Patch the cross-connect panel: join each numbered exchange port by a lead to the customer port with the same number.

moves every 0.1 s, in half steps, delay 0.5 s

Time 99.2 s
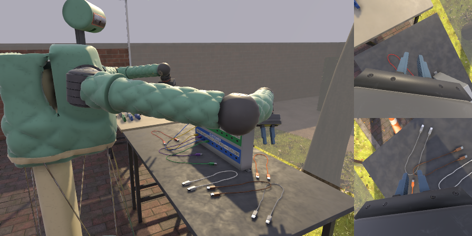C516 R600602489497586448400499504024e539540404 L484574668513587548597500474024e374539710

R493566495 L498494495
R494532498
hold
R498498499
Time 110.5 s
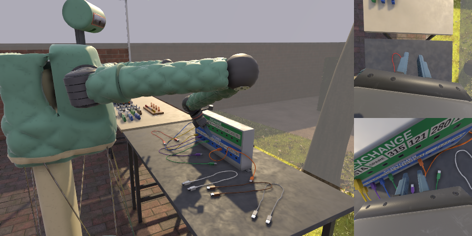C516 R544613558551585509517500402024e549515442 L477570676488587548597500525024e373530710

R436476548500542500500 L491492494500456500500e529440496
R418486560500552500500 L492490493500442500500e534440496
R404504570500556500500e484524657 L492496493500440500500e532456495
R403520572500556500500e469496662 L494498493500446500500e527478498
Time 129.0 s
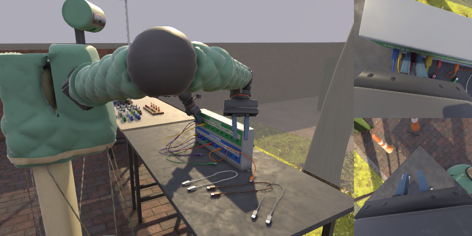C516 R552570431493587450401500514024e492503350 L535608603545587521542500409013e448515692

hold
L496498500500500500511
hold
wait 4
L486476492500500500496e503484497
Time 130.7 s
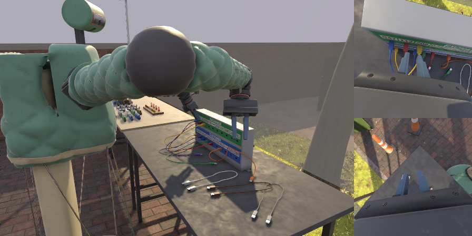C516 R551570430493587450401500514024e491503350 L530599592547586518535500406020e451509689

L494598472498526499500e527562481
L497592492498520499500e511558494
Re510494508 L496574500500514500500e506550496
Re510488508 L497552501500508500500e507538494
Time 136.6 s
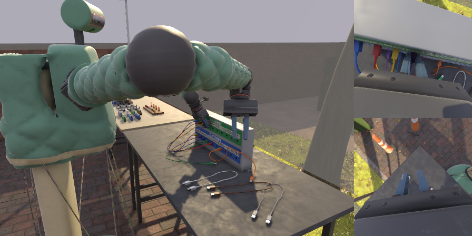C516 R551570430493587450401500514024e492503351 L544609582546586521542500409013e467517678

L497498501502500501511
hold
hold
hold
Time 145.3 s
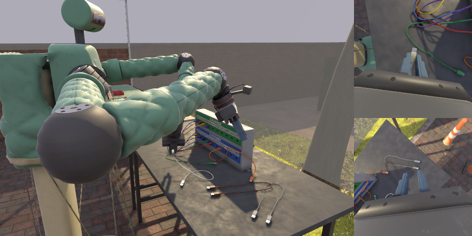C516 R556570434549587491482500402024e462530332 L494628535499586551600500502013e509515613

L581494534498562499500e476464538
L585496535498562499500e473474552
L590500538498560499500e468510576
L594510539501550498500e469552591
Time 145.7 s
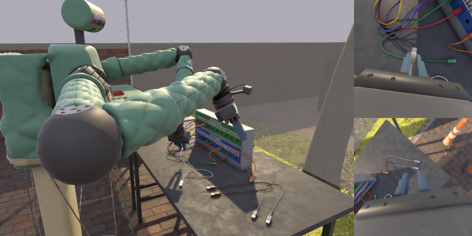C516 R556570434549587491482500402024e462530332 L509627544522586547590500457013e506505618

L595518544501536498500e473564580
L578522537499520497500e485548548
L553522525498508499500e494546526
L526514510e499538513
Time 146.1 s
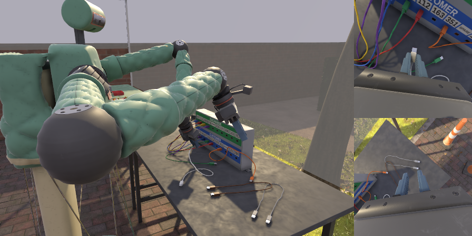C516 R556570434549587491482500402024e462530332 L527627551540586532562500422013e501496627

Le500524504
L498496499501500498500
hold
L497498503
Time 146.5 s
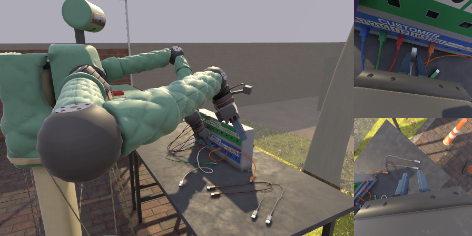C516 R556570434549587491482500402024e462530332 L547631560546586522542500409013e494507645

hold
hold
hold
L506496502
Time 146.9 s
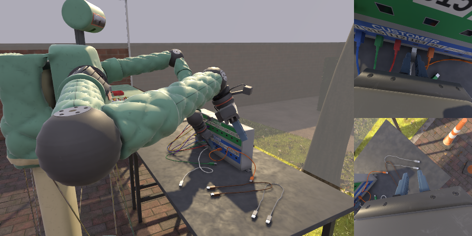C516 R556570433549587491482500402024e462531332 L548632560547586522542500409013e494510646

L515498506499500497500
L519498507
L516498508
L514498508500502500500
L514498508
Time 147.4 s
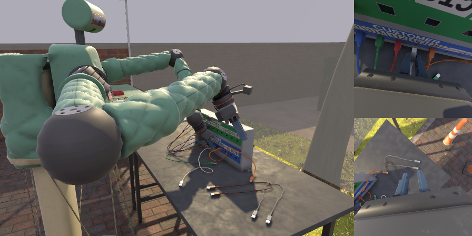C516 R556570434549587491482500402024e462531332 L548632561547586522542500409013e494510646

L516498508
L520498510
L516498508
hold
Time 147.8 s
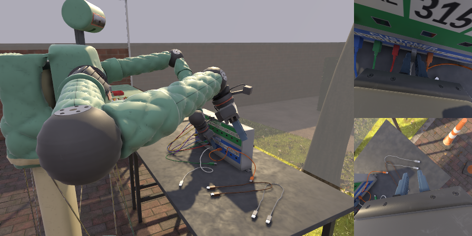C516 R556570434549587491482500402024e462531332 L551632562547585522542500409013e493510646

L514498508
hold
L512498507
L505498504
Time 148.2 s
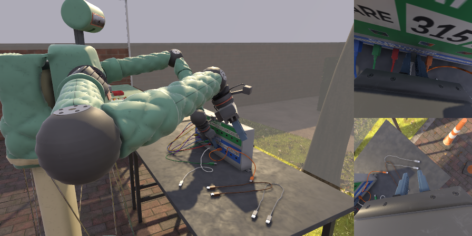C516 R555570434549587491482500402024e462531332 L553632562547586521541500409013e493510647

L497498501
hold
hold
hold
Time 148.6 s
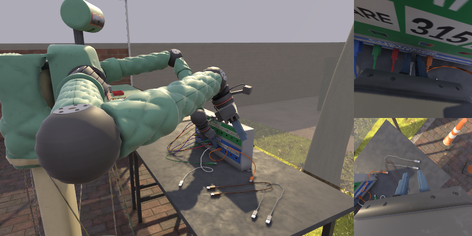C516 R556570434549587491482500402024e462530332 L553632562546586521541500409013e493510647

L497498501500500500511
hold
hold
hold
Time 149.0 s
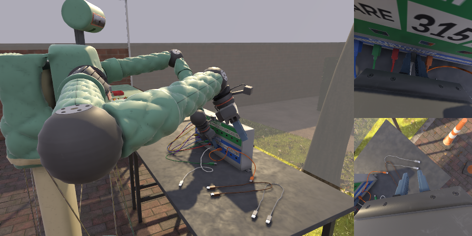C516 R556570434549587491482500402024e462530332 L553632562547585521541500409013e493510647

hold
hold
L487472495
L478446489500504500500
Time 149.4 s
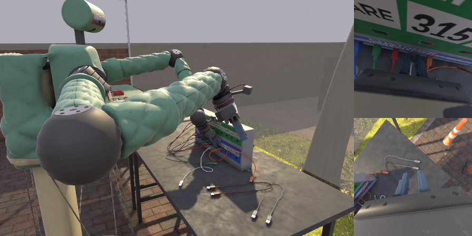C516 R556570434549587491482500402024e462531332 L553632562547585521541500409024e493510647

L478420489500514500500e485442505
L482410486500526500500e477430510
L484434464500538500500e487450499
L485476438500548500500e505480481
L487524418499550502500
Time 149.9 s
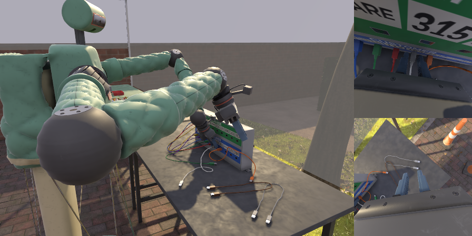C516 R556570434549587491482500402024e462531332 L552631562547585521541500409024e493509647

L485558412499544502500
L485570419500538500500
L485570430500532500500
L487556456498520499500
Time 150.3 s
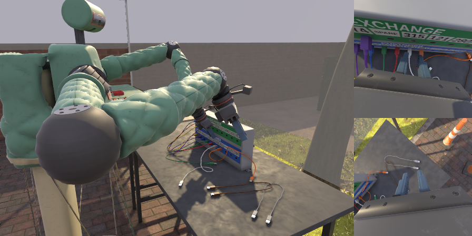C516 R555570434549587491482500402024e462530332 L548615557550585513524500403024e488496649

L488546476498510499500e522542472
L494524493500504500500e513522484
L498506499e507510492
Le504506495
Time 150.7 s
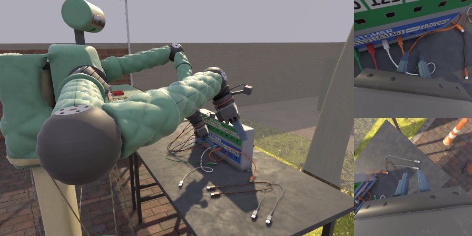C516 R556570433549587491482500402024e462531332 L546625539551586496491500400024e495502641

L497498501
L497500501
L498516499498498499500
L498536499
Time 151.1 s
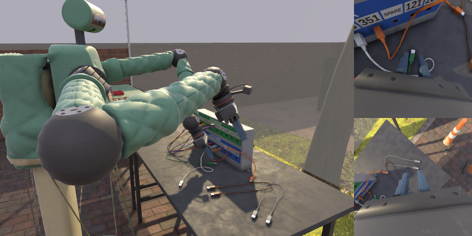C516 R556570434549587491482500402024e462531332 L544635533550586491482500402024e499510636

L497544501e506564502
L497538501e499574513
L497520501500498500500e499554508
L497504501
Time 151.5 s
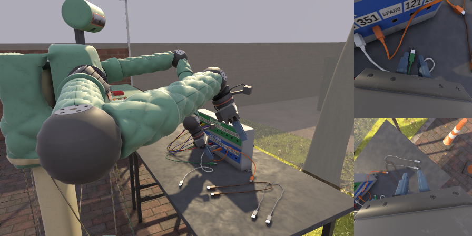C516 R556570434549587491482500402024e462530332 L545636533550586491481500402024e500512636

L497496501
hold
L497496501501500498476
hold
